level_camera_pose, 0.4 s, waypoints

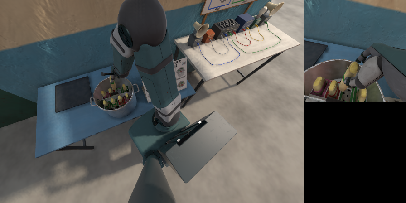R -293 602 452, -48 87 -13, -17 5 98, 25, tips 16 19 124, 15 73 125, 6 45 65. Base. Head -36 66. Camera 890, 0 91 41, 100 0 0
R427651363452587487483505598025t500500500i500500500m500500500 B500500500 E500500

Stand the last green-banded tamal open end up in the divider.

R427658363470594484466505594011t499506499i501494499
